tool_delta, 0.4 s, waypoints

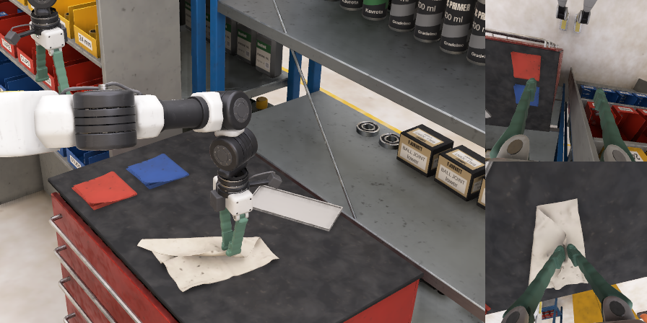R -3 998 1250, -1 100 -1, 46 0 -89, 6. L -452 816 1645, 0 100 0, -60 0 80, 124. Camera 1043, 1 53 85, 100 -2 0

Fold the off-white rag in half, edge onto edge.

R536517501501501500494 L500500500
